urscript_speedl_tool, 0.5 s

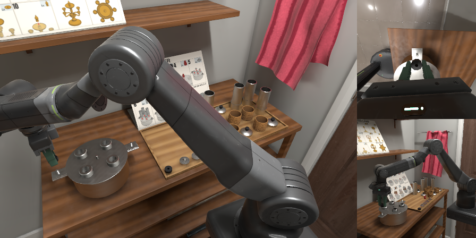R -399 525 457, 1 100 0, -56 1 83, 29. Base. Camera 703, 0 63 78, 100 1 0

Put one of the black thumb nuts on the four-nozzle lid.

speedl(in_tool([0.010, 0.002, 0.046, 0.00, 0.01, -0.02]), a=5)
rq_move(220)
set_base([0.000, 0.000, 0.000])
